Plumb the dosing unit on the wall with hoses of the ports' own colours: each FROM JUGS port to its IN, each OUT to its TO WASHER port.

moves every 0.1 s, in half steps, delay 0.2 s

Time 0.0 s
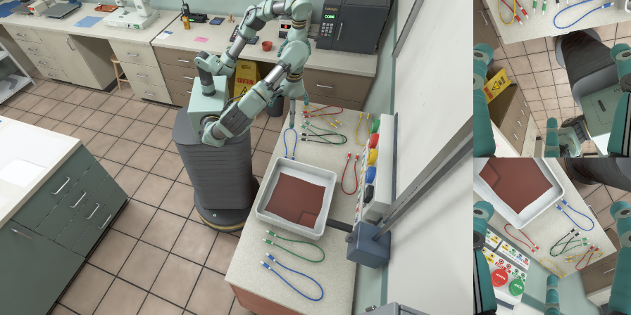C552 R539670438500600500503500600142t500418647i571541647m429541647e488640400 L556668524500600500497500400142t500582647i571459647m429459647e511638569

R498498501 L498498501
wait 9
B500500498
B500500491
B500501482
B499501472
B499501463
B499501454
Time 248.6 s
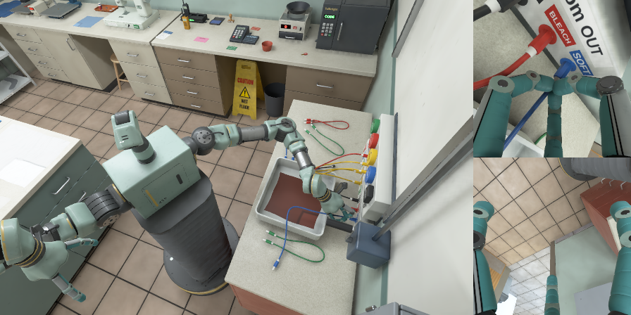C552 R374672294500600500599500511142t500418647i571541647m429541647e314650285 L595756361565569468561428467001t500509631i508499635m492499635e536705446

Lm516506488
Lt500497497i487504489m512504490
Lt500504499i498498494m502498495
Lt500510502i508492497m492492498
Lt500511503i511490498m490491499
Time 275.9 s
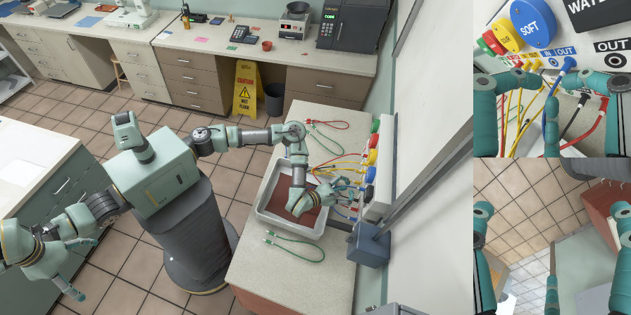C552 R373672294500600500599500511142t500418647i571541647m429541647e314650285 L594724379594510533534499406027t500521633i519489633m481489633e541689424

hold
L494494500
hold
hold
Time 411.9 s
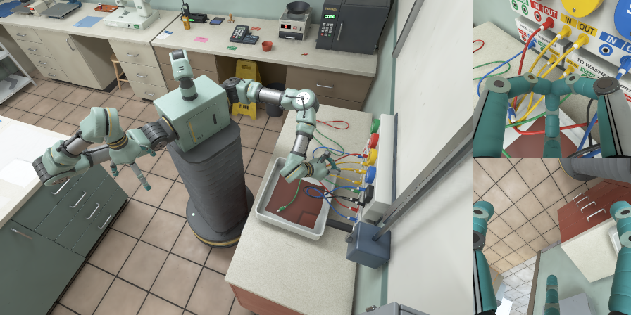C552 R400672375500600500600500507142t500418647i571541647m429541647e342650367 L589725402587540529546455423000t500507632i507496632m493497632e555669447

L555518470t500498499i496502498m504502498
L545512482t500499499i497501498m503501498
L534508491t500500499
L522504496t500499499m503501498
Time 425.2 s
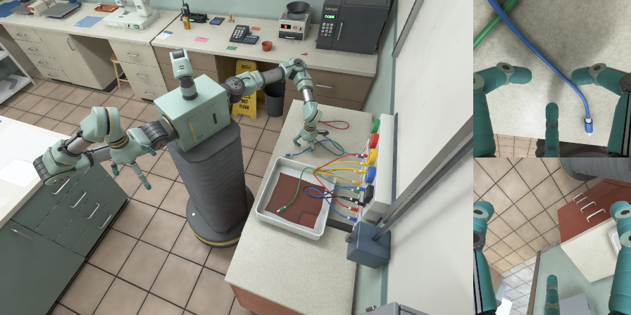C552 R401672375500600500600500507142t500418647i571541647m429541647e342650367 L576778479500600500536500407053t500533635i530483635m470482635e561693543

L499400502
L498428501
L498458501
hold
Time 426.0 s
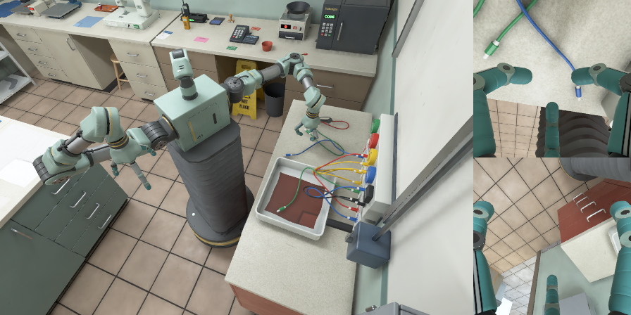C552 R401672375500600500600500507142t500418647i571541647m429541647e342650367 L576755479500600500536500407052t500533635i530483635m471483635e559689547

L493498496499480502500t500489498i490506497m510506497
L487498494500458506500t500490498i491506498m509505498
L482496491502438509500i495503499
L478496489503418511500t500497499i499500499m501500499
L475496486505404512500t500496499i498501498m502501498
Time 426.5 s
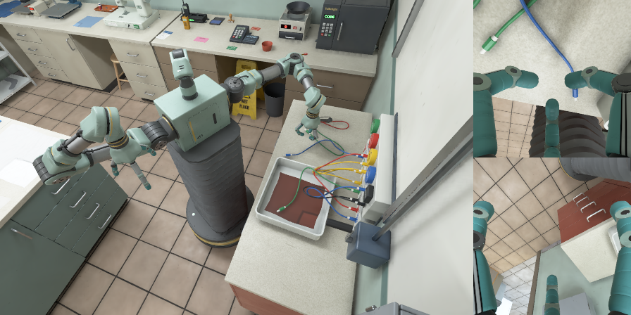C552 R401672375500600500600500507142t500418647i571541647m429541647e342650367 L575755478499600500544501410033t500524633i522488633m479488633e559689546

L473498486508394515500t500499500i498501500m501501500
L473498486510390515500t500501500i498502500m503502500
L475498486512388516500t500499499i495503498m505503498
L475498486514390515500t500499500i499500500m501500500
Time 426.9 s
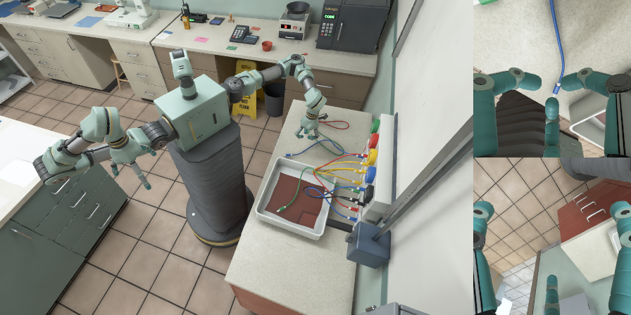C552 R401672375500600500600500507142t500418647i571541647m429541647e342650367 L571755476492600500581507442026t500520632i519489631m481489631e560689545

L475498486518390516500t500500501i501499501m499499501
Re502500501 L473498486520390516500e509498482
L473498486523390515500
L475496486525390516500t500501500
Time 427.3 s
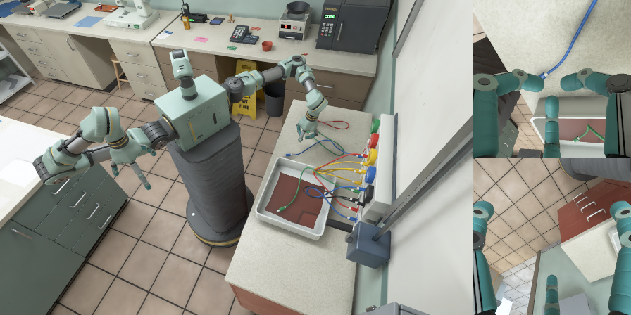C552 R401672375500600500600500507142t500418647i571541647m429541647e342650367 L567755474483599500599517499023t500520632i517490632m483490632e561690542

L475496486527392516500
L475496486528392517500
L474498488531392515500
L474500488533392516500
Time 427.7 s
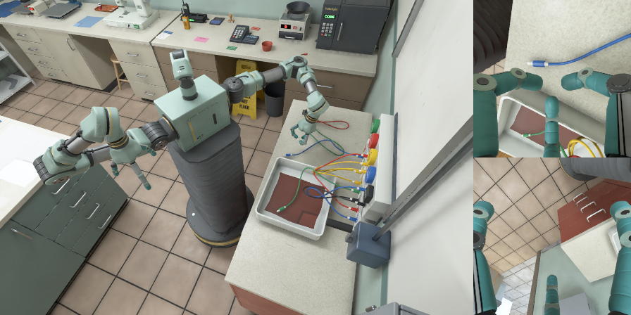C552 R401672375500600500600500507142t500418647i571541647m429541647e342650367 L563755471475597499579521558026t500521633i518489632m482490632e563690540

L476502489535394515500
L478506489537394515500
L482512491541396516500
L486518492543396517500
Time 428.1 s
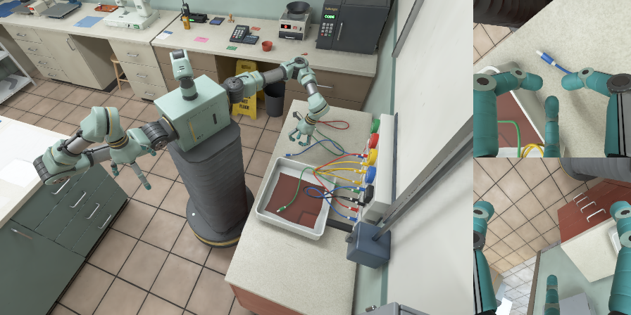C552 R401672375500600500600500507142t500418647i571541647m429541647e342650367 L559755469467594499531512594026t500521633i518489632m482490632e563690538

L489522495545398517500
L491524495545398517500e509498484
L492524498547400516500e507500483
L492526498549400517500e508500481
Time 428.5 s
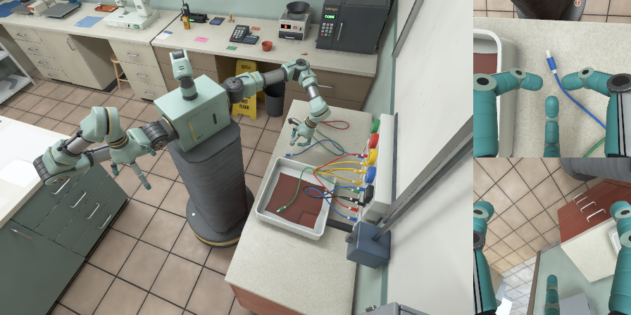C552 R401672375500600500600500507142t500418647i571541647m429541647e342650367 L556757468459591499474489596026t500521633i518489632m482490632e565691536

L492526498553402518500
L490528497555404518500
L492530498554410516500
L495534496550420515500
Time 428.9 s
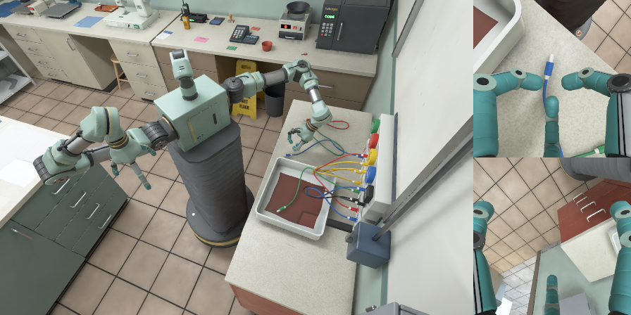C552 R401672375500600500600500507142t500418647i571541647m429541647e342650367 L555762467451587498431463562026t500521633i518489632m482490632e566691534

L496536499540434512500
L496536499531450509500
L496530501519470506500
L498522501510484503500
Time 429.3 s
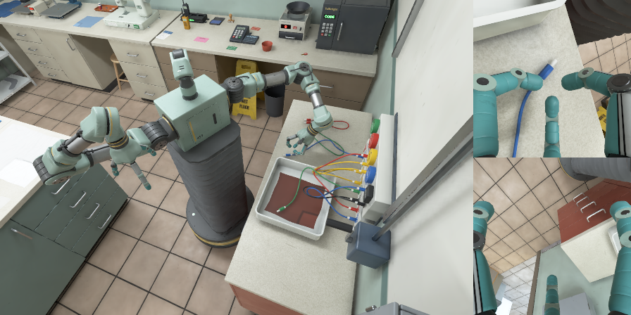C552 R401672375500600500600500508142t500418647i571541647m429541647e342650367 L554766466445583498418446518026t500521633i518489632m482490632e567692530

hold
L499506502
hold
hold
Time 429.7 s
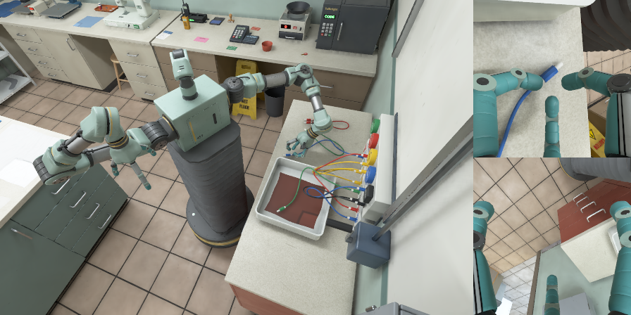C552 R401672375500600500600500507142t500418647i571541647m429541647e342650367 L554772466442582497418442496026t500521633i518489632m482490632e567694529

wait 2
L498500501501500498500
L498504501
L499510502
L499512502
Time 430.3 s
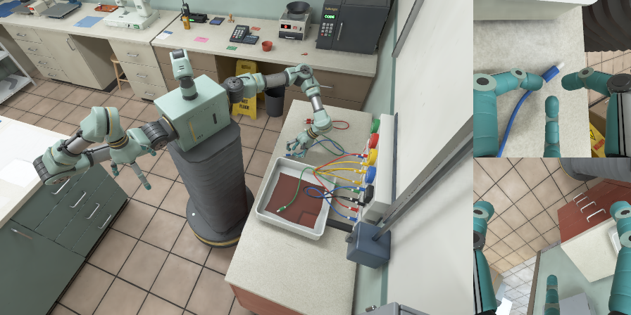C552 R401672375500600500600500507142t500418647i571541647m429541647e342650367 L554772466442582497418442496026t500521633i518489632m482490632e567694529

L499512502
L499512502
L499512502502500501500
L499512504
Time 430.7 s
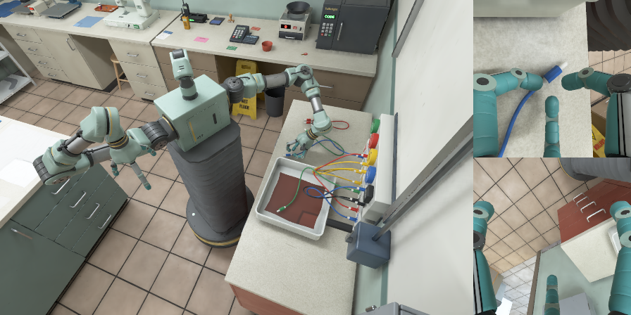C552 R401672375500600500600500507142t500418647i571541647m429541647e342650367 L554774466443582497418443496026t500521633i518489632m482490632e567695528

L499512502
L499512502
L499512502
L498512501
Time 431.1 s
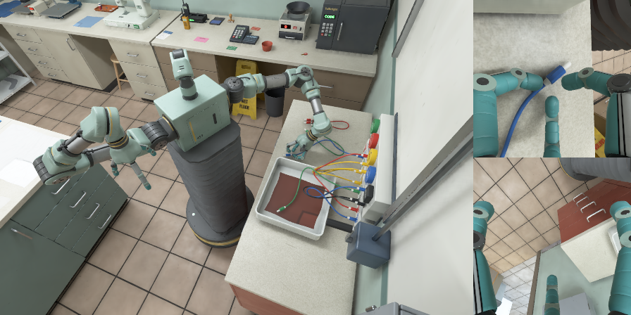C552 R401672375500600500600500507142t500418647i571541647m429541647e342650367 L554776466443582498418443495026t500521633i518489632m482490632e568696527

L498512501
L498512501
L499512502
L499510502
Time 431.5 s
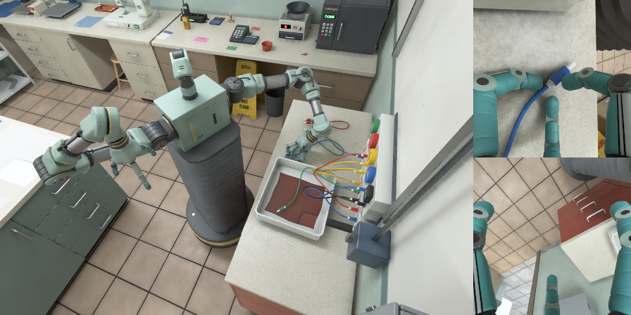C552 R401672375500600500600500507142t500418647i571541647m429541647e342650367 L554779466443582498418443495026t500521633i518489632m482490632e568697526

L498498501
L498496501
hold
Li500499501m499499501
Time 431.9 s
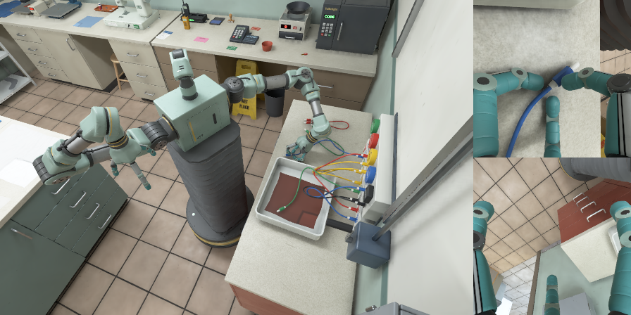C552 R400672375500600500600500507142t500418647i571541647m429541647e342650367 L554780466443582497418443495025t500521633i518491632m482491632e568697526

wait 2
Lt500499500m501500500
L498500501t500495500i496502500m505503500
L498504501498500499500
Lt500496500i495503500m505503500
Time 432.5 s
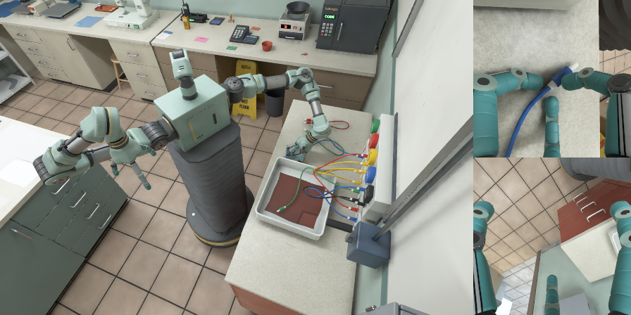C552 R401672375500600500600500507142t500418647i571541647m429541647e342650367 L554780466443582498418443495026t500521632i518490633m482489633e568697526

L498504501t500496500i496502500m505503500
L498504501t500501500i496502500m505502500
L499506502i495502500m505503500
L499508502i495502500m505503500
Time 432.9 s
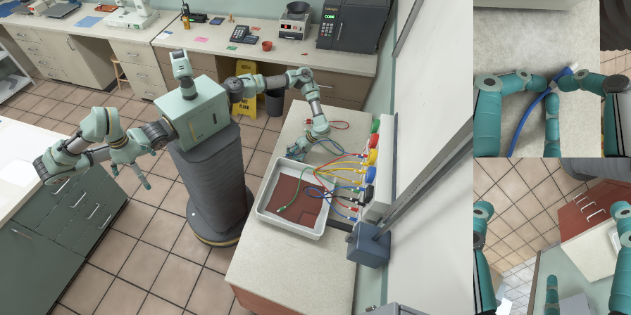C552 R400672375500600500600500507142t500418647i571541647m429541647e342650367 L554780466443582497418443496015t500516632i513493633m487493633e568697526

Lt500501501i495502500m505503500
Li495502500m506502499
Li494502499m502500499
L495502503i496501499
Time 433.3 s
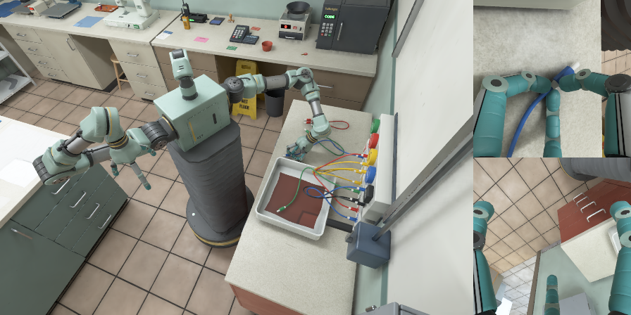C552 R400672375500600500600500507142t500418647i571541647m429541647e342650367 L555781466443582497418443496010t500518632i509496634m491497634e568697526

L495494503t500496498i494502495m507502495
L495480503501500502500i494503495m508503495
L495462503500500506500
L498440501498500514500t500498499i493502495m508502495
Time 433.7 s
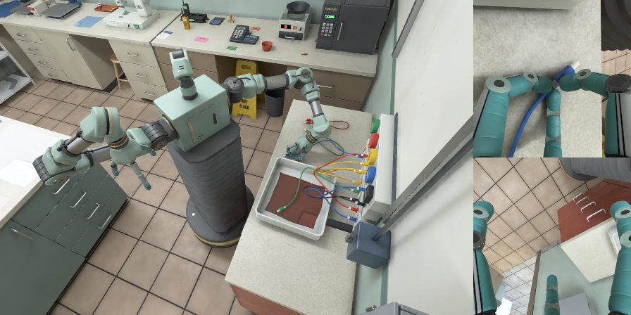C552 R401672375500600500600500507142t500418647i571541647m429541647e342650367 L554780466443582497418443496008t500517631i508496634m491497634e568697526

L498428501498500520500t500498500
L499430502498500520500i492502495m509502495
L500444500499500518500m508501496
L500464500
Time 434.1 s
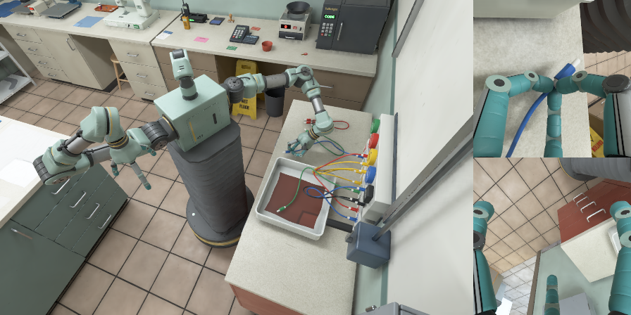C552 R401672375500600500600500507142t500418647i571541647m429541647e342650367 L554772467437578497423437496005t500514630i509498633m492499633e568695528

Lm508501495
hold
hold
hold
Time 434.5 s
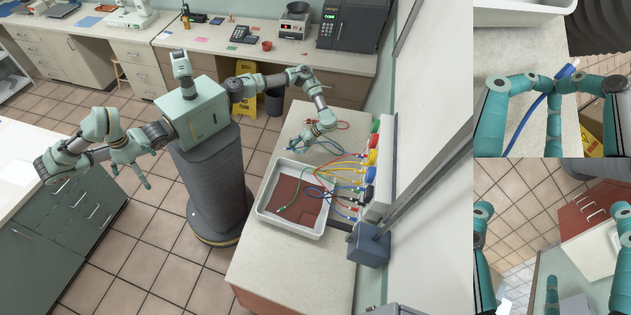C552 R401672375500600500600500507142t500418647i571541647m429541647e342650367 L554766466432573496427432496005t500513630i509498633m492499633e568694528

L497490497497506497500
L498482493493514494500
L497468482485528487500
L497456474480540482500
L497440466472558473500
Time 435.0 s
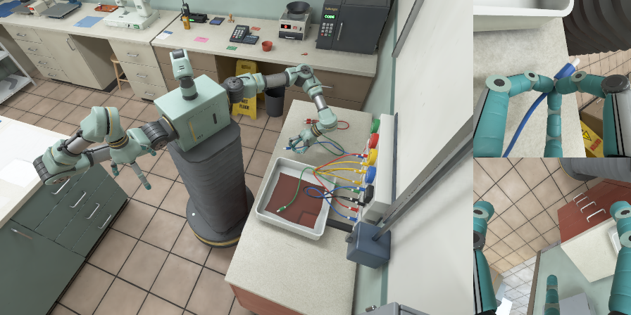C552 R401672375500600500600500507142t500418647i571541647m429541647e342650367 L554765466433574497426433499005t500513630i509498633m492499633e568694527

L497430460467572470500
L501426454466586467500
L504428451468592468500
L509432448472598469500
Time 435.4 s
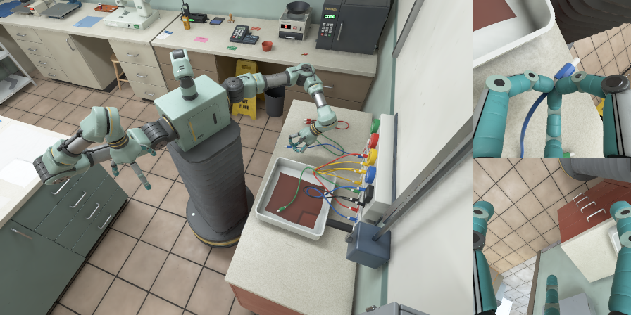C552 R401672375500600500600500507142t500418647i571541647m429541647e342650367 L554756460445583505423447535004t500513630i509498633m492499633e569691525

L514438446475600470500
L519444443481602473500
L524448438486604475500
L527452437494606479500
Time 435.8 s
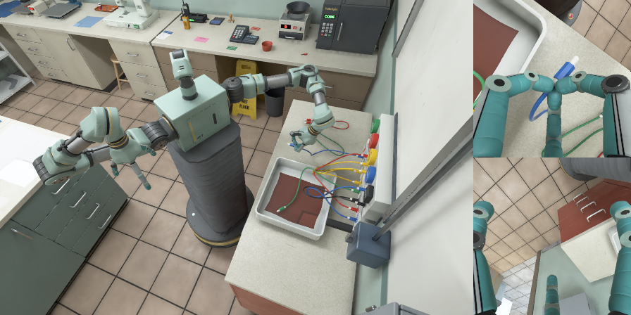C552 R401672375500600500600500507142t500418647i571541647m429541647e342650367 L557746452466593515447468578004t500513630i509498633m492499633e571686515

L529452436497606480500
L531454436503606482500
L531454436509606484500t500499500i491502495m509502495e492462400
L529456438517604484500t500498500i490503494m510502494e486448400
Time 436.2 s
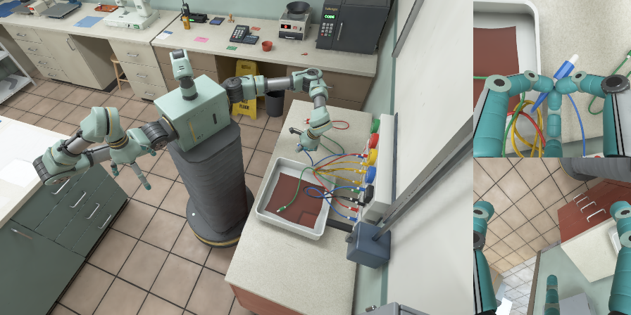C552 R401672375500600500600500507142t500418647i571541647m429541647e342650367 L562739442489596525496475597004t500513630i509498633m492499633e573682500

L529456438523604486500t500497499i489503493m511503493e479436402
L529456438528602489500t500497499i487504492m513504492e471432400
L531456438534602491500t500497499i486505491m514504491e467436407
L533456439540600493500t500496498i485505489m515505489e462440410
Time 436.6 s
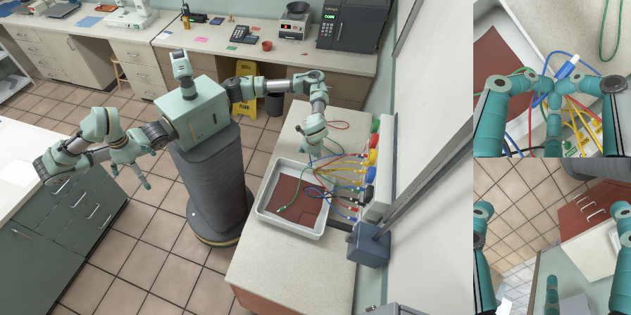C552 R400672375500600500600500507142t500418647i571541647m429541647e342650367 L568732432514594532547465581003t500511630i509498634m492499633e571675485

L533458439544598492500e458448409
L534466439550596494500i485505489e458468409
L535476437556592495500e459484413
L539488438561588497500e459500413
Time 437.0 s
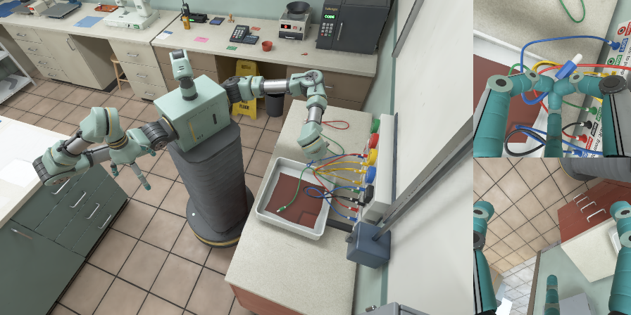C552 R400672375500600500600500507142t500418647i571541647m429541647e341650367 L573726423534586538576451542002t500511630i508499634m492500634e565664470

L541498439567584499500e462520416
L545508438571580498500e465540419
L548516437571574498500t500496498e468556424
L554522437567564499500e472568433
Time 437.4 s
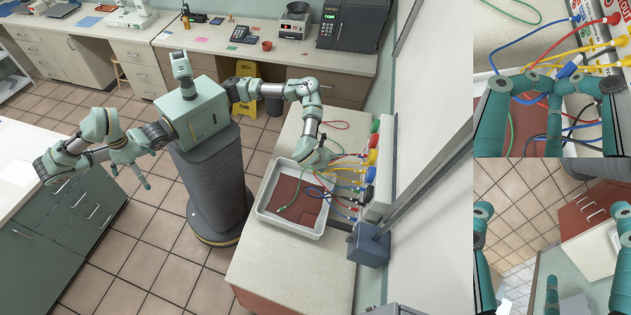C552 R400672375500600500600500507142t500418647i571541647m429541647e341650367 L581723411558570541581446477002t500511630i508499634m492500634e559662456

L560526438559554498500e476580441
L564524444546540499500
L566524453532528499500
L560520466519516499500m516504489
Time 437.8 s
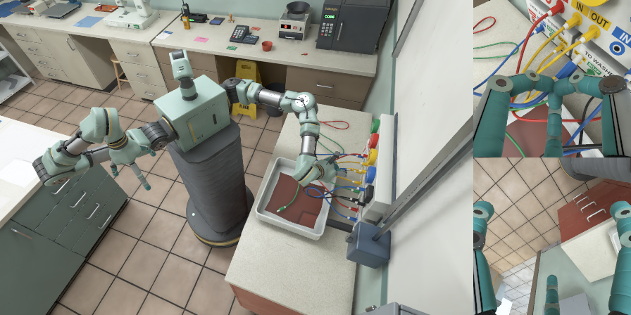C552 R400672375500600500600500507142t500418647i571541647m429541647e341650367 L589726402572556542567461437002t500511630i508499634m492500634e554671445

L552516478
L537510488
L524504495i484505489
L513500500t500498499i487503492m513503492
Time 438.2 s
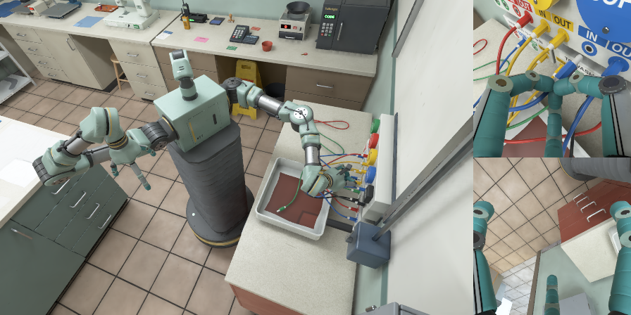C552 R400672375500600500600500507142t500418647i571541647m429541647e341650367 L600729394577549541559471424002t500511630i508499634m492500634e552683440

Lt500500501i490502495m510501495
Li490502494
hold
Lm511502494
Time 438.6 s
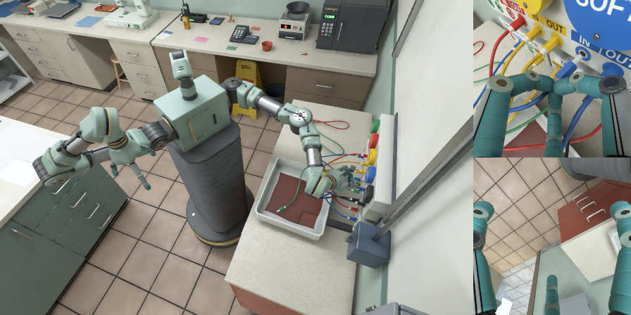C552 R400672375500600500600500507142t500418647i571541647m429541647e341650367 L602730393577549540558471424002t500511631i508499635m492500635e551686439

hold
hold
hold
L500498506i489502493
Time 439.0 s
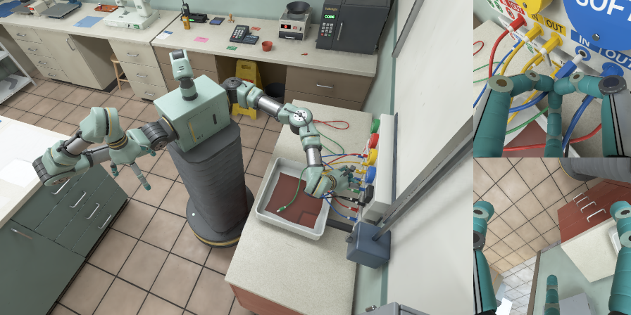C552 R400672375500600500600500507142t500418647i571541647m429541647e341650367 L602730393577549540558471424003t500511631i509499635m492500635e551686439

L500498508
hold
hold
hold
L499496504
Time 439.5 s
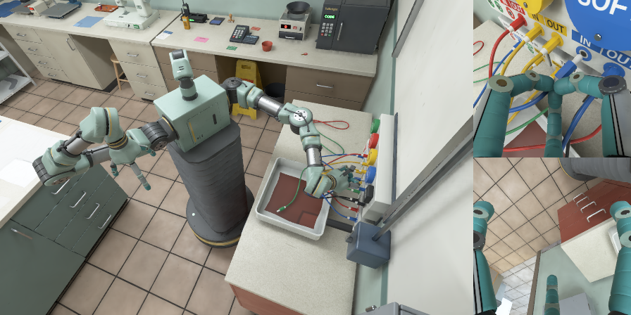C552 R400672375500600500600500507142t500418647i571541647m429541647e341650367 L602730394577549540558471424003t500511631i509499635m492500635e551686439

hold
L501496504501502502500
L501498504502502507500
L503498505503504511500
L505498506504504514500
L504500507505504512500
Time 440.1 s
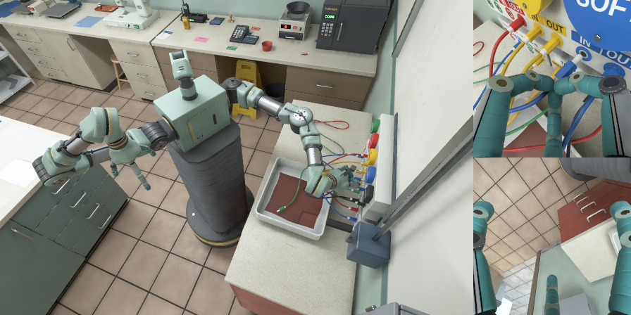C552 R400672375500600500600500507142t500418647i571541647m429541647e341650367 L602730394576551540558473423003t500511631i509499635m492500635e552686439

L502498507502502509500
hold
hold
L499498504500500500500
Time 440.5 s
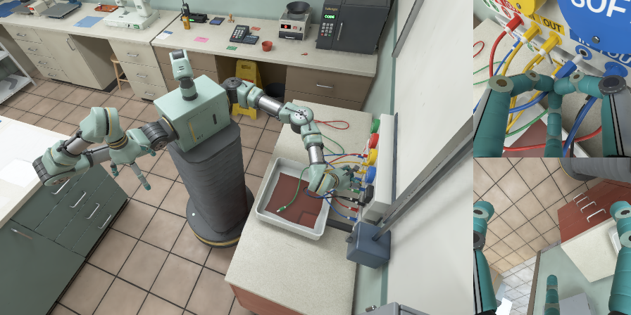C552 R400672375500600500600500507142t500418647i571541647m429541647e341650367 L603731394574554540558478422003t500511631i509499635m492500635e552686440

L499498504
hold
hold
L501498502
L506498502
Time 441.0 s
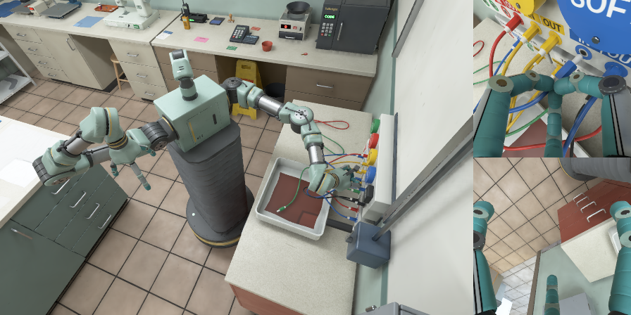C552 R400672375500600500600500507142t500418647i571541647m429541647e341650367 L603730394574555540558478422003t500511631i509499635m492500635e552686440

L508498500
L511498499
L511496499
L511496499
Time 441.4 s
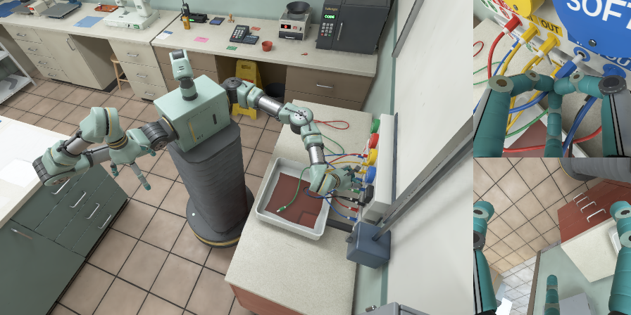C552 R400672375500600500600500507142t500418647i571541647m429541647e341650367 L604731393574555540558478422003t500511631i509499635m492500635e552686440

L507492496
L506492495t500499499
L504490493t500498499i488503492m512503492
Lt500497498i487504491m513504491
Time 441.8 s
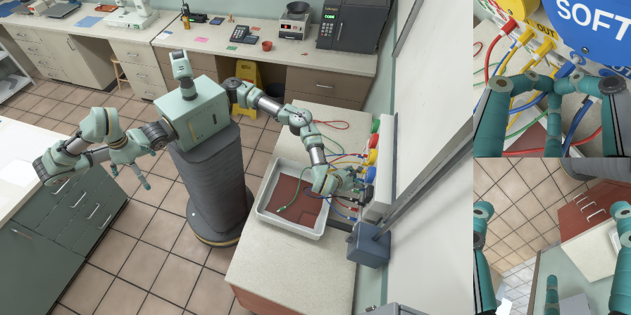C552 R400672375500600500600500507142t500418647i571541647m429541647e341650367 L606730392574555540558478422002t500511631i509498635m492500635e551687438

L505494497t500496498i486505490m514504490
Lt500496498i485506489m515505489
Lt500495497i483507487m517506487
hold
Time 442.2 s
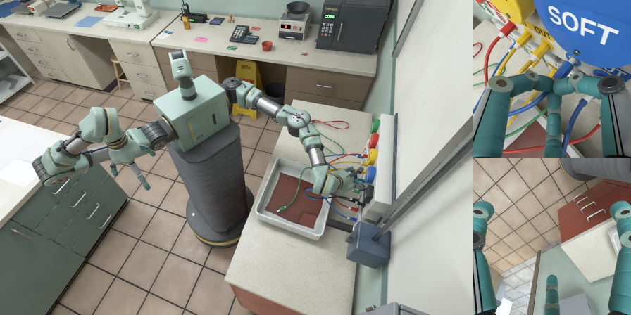C552 R400672375500600500600500507142t500418647i571541647m429541647e342650367 L606729391574555540558478422002t500510631i508498635m493499635e549687437

L499498504
hold
hold
hold
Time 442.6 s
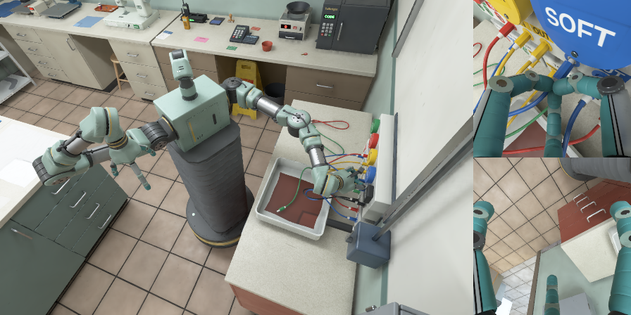C552 R400672375500600500600500507142t500418647i571541647m429541647e342650367 L606730391574555540558478422001t500510631i508498635m493499635e549687437

hold
L505496506497508495500
L511496505495518488500
L515496506494524484500
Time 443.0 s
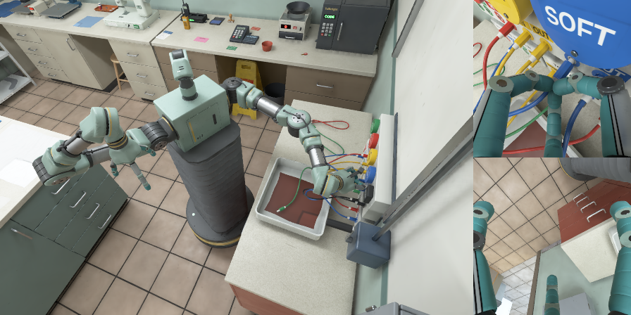C552 R400672375500600500600500507142t500418647i571541647m429541647e342650367 L606730391574555540558478422001t500510631i508498635m493500635e549687437

L519496506492526483500
L522498504494522486500
L527498502495516490500
L531498501t500496497
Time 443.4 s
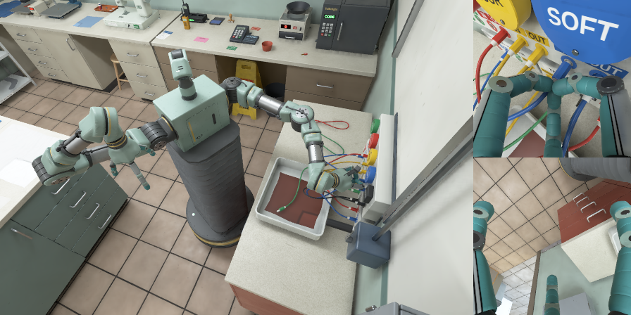C552 R400672375501600500600499507142t500418647i571541647m429541647e342650367 L607729391582550529546472416001t500509631i508497635m492498635e554687442

L532498499
hold
hold
hold
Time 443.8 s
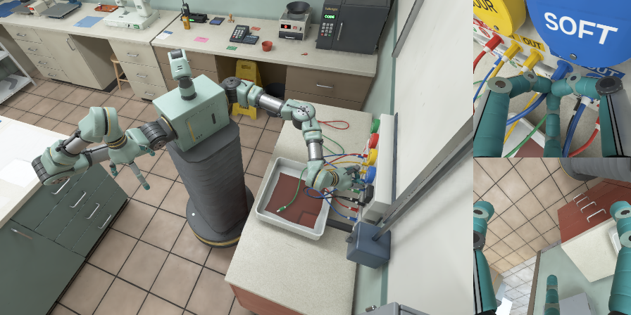C552 R399672375501600500600499507142t500418647i571541647m429541647e342650367 L609729390585548523541469414001t500508630i508495635m491497635e556687446

hold
L515498504
L505498506
L494500507
